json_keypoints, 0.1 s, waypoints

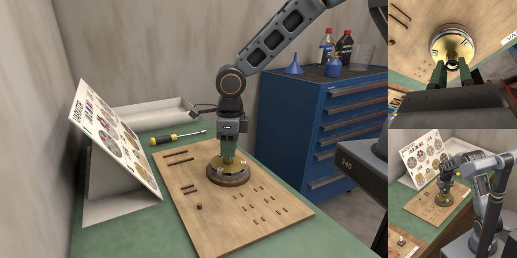R 501 -98 95, 0 0 -100, -35 -94 0, 28. Camera 632 417 403, -7 -90 -42, -99 10 -5
{"arm": {"points": [500.3, -97.5, 215.1, 509.1, -75.4, 95.1, 492.5, -120.3, 95.1]}}

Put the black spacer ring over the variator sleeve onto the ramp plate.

{"arm": {"points": [501.8, -97.0, 208.5, 509.6, -76.6, 88.5, 493.8, -117.7, 88.5]}}
